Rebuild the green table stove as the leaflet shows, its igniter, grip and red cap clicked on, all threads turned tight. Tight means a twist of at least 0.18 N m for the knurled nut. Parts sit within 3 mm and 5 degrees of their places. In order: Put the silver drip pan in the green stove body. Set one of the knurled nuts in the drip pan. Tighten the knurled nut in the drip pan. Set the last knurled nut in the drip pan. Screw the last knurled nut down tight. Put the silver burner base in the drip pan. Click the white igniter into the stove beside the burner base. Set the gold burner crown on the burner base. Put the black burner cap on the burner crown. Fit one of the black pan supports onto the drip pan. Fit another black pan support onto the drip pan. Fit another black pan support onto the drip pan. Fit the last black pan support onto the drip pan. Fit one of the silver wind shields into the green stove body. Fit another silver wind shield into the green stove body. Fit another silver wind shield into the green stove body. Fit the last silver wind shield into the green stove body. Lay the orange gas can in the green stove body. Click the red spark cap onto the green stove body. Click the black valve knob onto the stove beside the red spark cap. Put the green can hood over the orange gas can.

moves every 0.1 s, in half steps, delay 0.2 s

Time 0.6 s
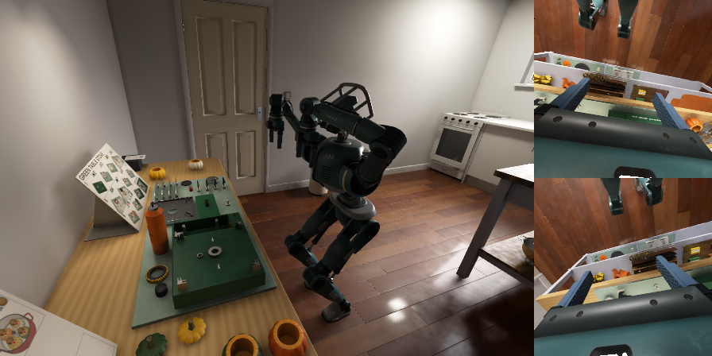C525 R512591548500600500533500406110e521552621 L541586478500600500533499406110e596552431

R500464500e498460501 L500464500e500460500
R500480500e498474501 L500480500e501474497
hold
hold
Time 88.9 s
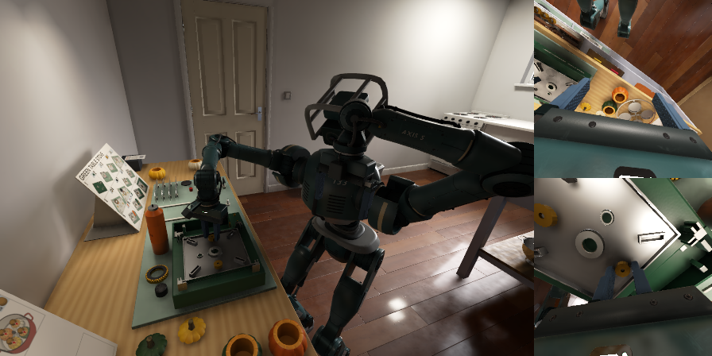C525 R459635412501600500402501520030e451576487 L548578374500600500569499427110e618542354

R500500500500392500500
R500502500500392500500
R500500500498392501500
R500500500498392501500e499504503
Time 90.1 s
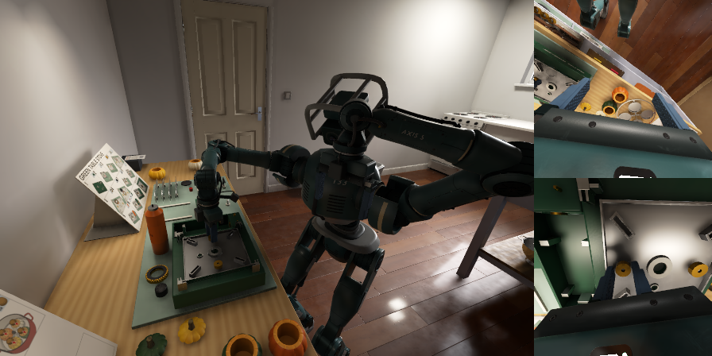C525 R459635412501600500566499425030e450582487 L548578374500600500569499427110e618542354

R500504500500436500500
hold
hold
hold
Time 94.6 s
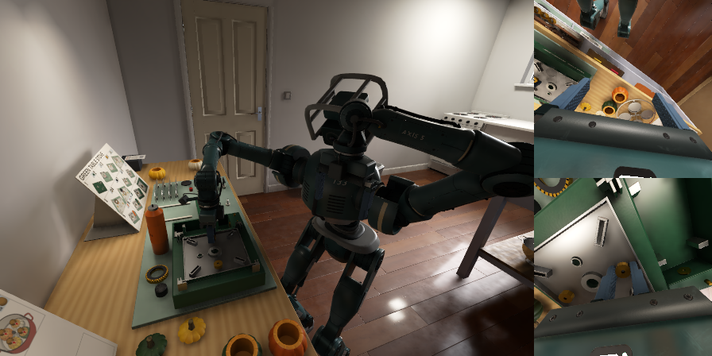C525 R459636412501600500491500600025e452573487 L548578374500600500569499427110e618542354

R500500500500512500500
R500500500500514500500
R500500500500520500500
R500500500500528500500
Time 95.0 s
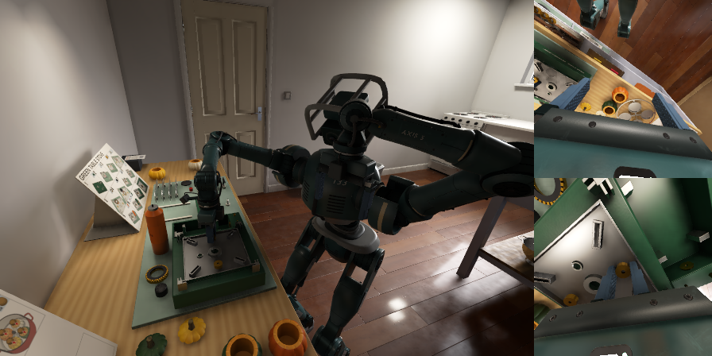C525 R459636412501600500500500600025e452573487 L548578374500600500569499427110e618542354

R500500500500532500500
R500500500500532500500
R500500500500530500500
R500500500500530500500
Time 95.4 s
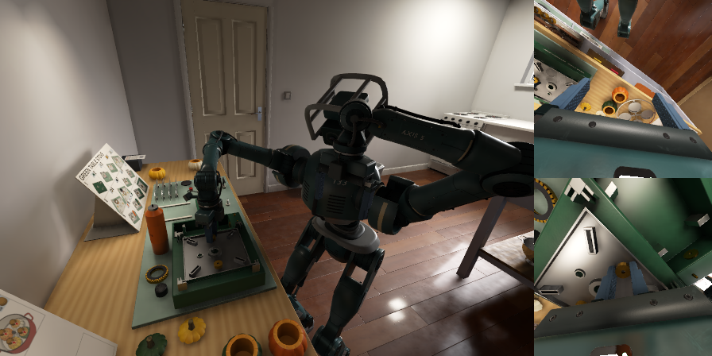C525 R459636412501600500522500598024e453573487 L548578374500600500569499427110e618542354

R500500500500534500500
R500500500500500500500
hold
hold
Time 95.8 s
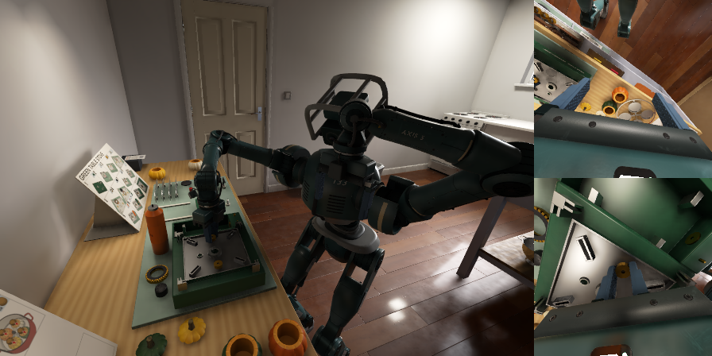C525 R459636412501600500540500591023e453572487 L548578374500600500569499427110e618542354

hold
hold
R500500500500498500510
R500500500500498500508
hold
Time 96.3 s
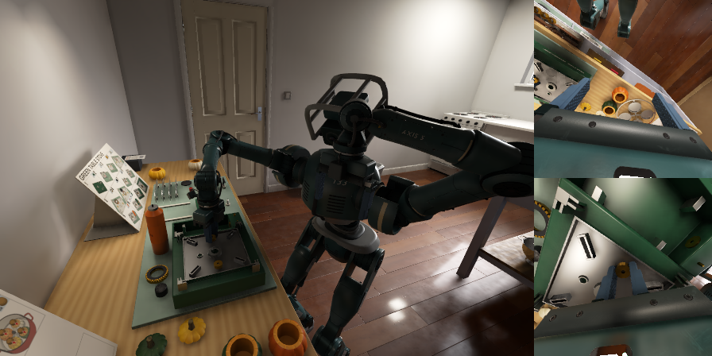C525 R459636412501600500536500593025e453572487 L548578374500600500569499427110e618542354

hold
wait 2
R500488500
R499478503
R498474514
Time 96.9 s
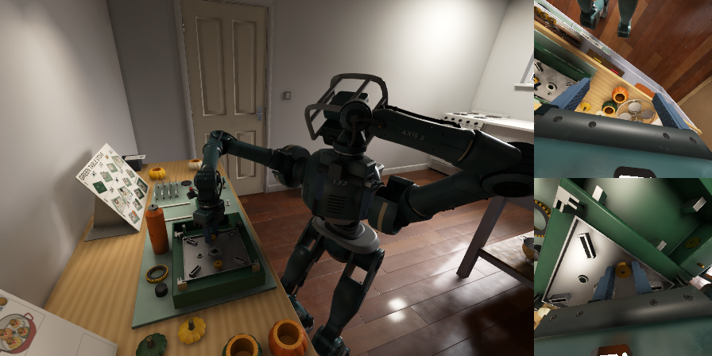C525 R459636412501600500535500594031e453572487 L548578374500600500569499427110e618542354

R494478531500498500500
R487484552
R482490570500498500540
R478496587500498500540
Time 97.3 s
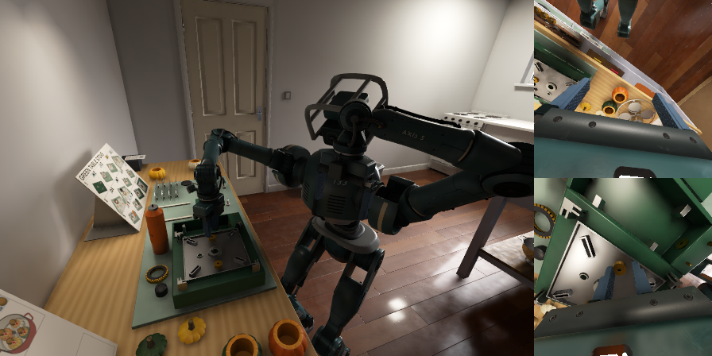C525 R459632414500600500535500594031e453571491 L548578374500600500569500427110e618542354

R476498597500496500540
R475502604502496499538
R474504607502496499500
R473504605502496499500
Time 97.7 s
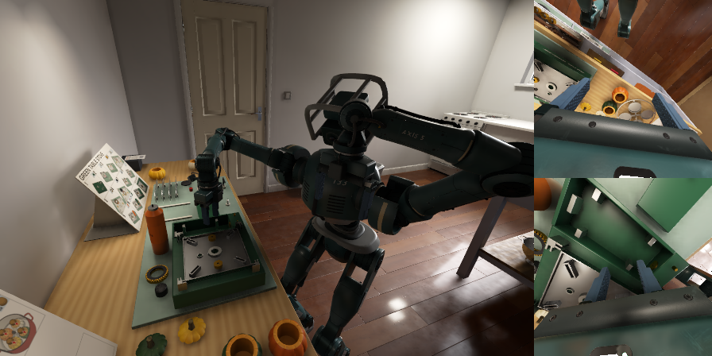C525 R454629434500600499532500595053e454575510 L548578374500600500569500427110e618542354

R475504604502496499500
R474504607500494500500
R474506607500494500500
R473506605502496499500
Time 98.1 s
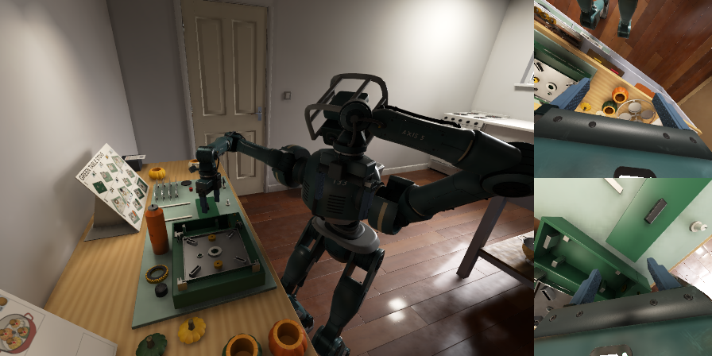C525 R449630454501600500530500595082e460585531 L548578374500600500569500427110e618542354

R475504604503496501500
R473504605503494501500
R473504605500494500500e549552539
R474504607500496500500
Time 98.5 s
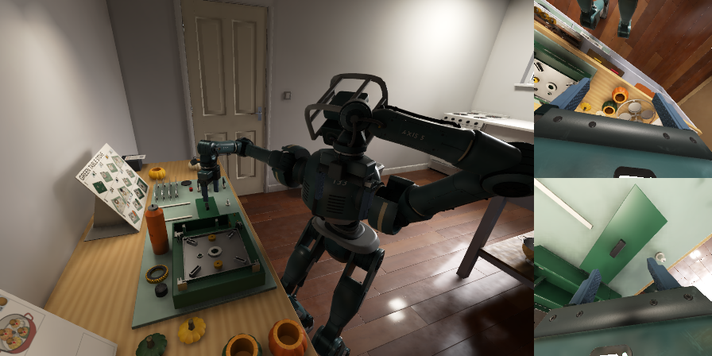C525 R443631478501600500526500596082e472597547 L548578374500600500569500427110e618542354

R474504607502496499500e547530531
R474504607503496501500e547504531
R472504607503496501500e547490531
R471504606501496502500e543486527
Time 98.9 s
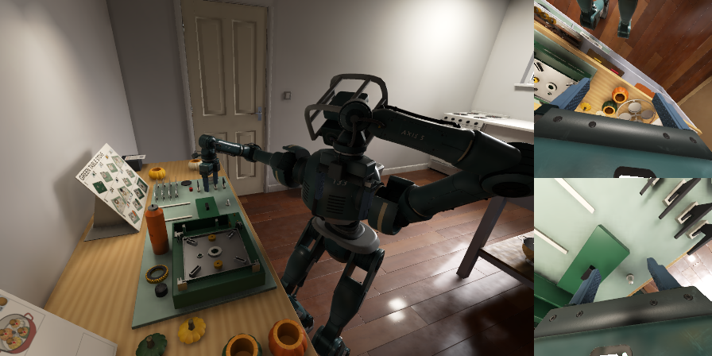C525 R437632504501600499522500598082e483606555 L548578375500600500569499427110e618542354

R471504606501496502500e539476524
R472506607502496499500e533466520
R472508603501496502500e526464514
R472514598501496502500e521460512
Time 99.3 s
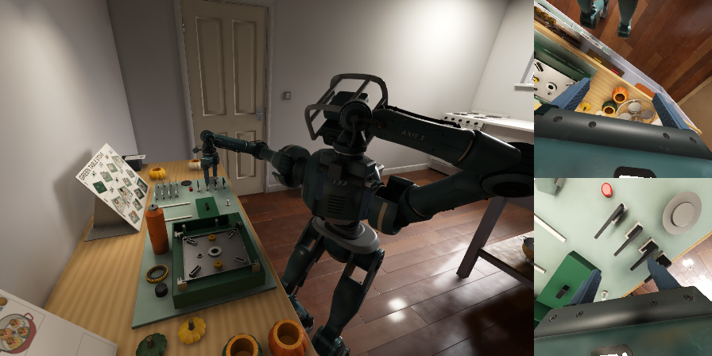C525 R431633527500600500519500598082e493603561 L548578374500600500569500427110e618542354

R475520590501496502500e513464505 Le498500501
R481528573
R484532551501498502500
R489534529
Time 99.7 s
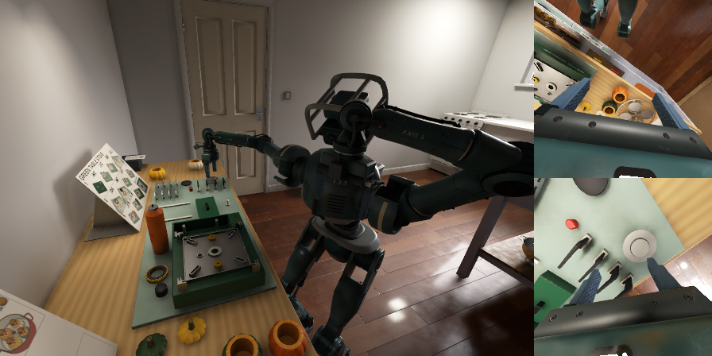C525 R426636549501600500516500599082e498595564 L548578374500600500569499427110e618542354

R494530511
R499518503
hold
R500502500
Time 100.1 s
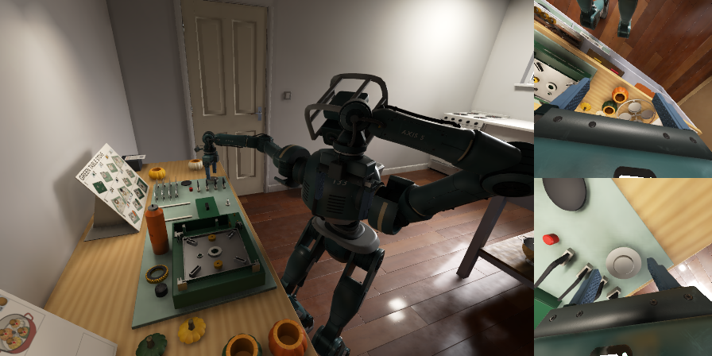C525 R423642557500600500515500599082e498595564 L548578375500600500569499427110e618542354

hold
hold
hold
hold
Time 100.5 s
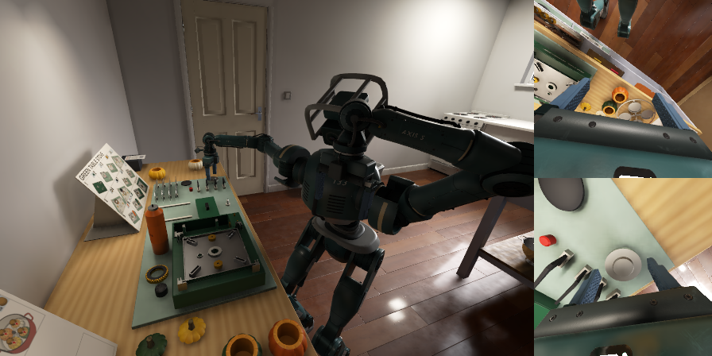C525 R423644557500600500515500599082e498595564 L548578374500600500569499427110e618542354

R502512499
R504524498
R504526498
R502524499
hold
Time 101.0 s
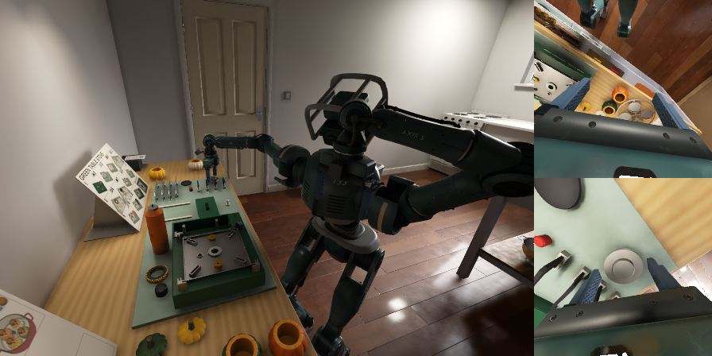C525 R424647557500600500515500599082e499595564 L548578374500600500569499427110e618542354

R501504502
hold
R500500500500500500460
R500500500500500500460
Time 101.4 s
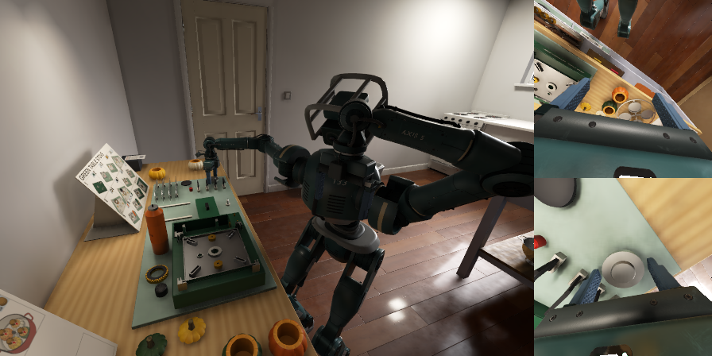C525 R424650557500600500515500599082e499595564 L548578374500600500569499427110e618542354

R500500500502500499460
R500500500502500499460
R500500500500500500490
R500500500498500501490
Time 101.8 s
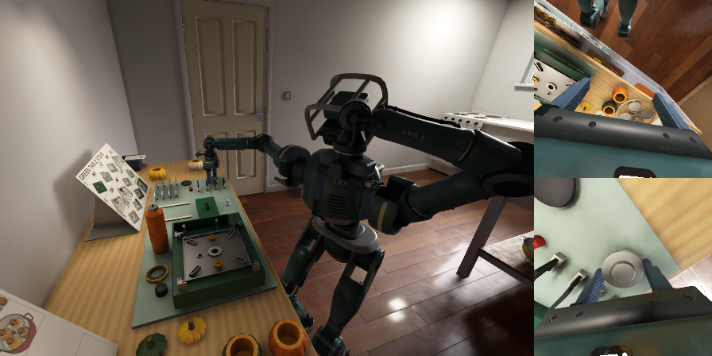C525 R424650557500600501515499599067e499595564 L548578374500600500569499427110e618542354

R500500500500500500490
hold
hold
hold
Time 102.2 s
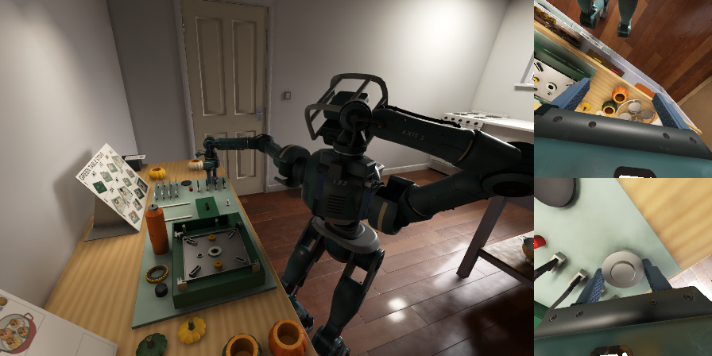C525 R424650557500600501515499599066e499595564 L548578374500600500569499427110e618542354

hold
R500488500
R499474498
R501456497e500502500
R503442492e499502498
R505434478e497496497
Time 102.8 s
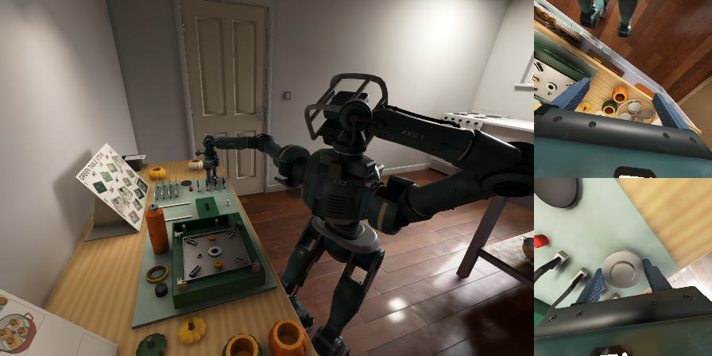C525 R424647557500600501515499599066e499595564 L548578375500600500569499427110e618542354

R509432463e497482497
R515438441e497468497
R520448423e501460497
R524464408e498460495
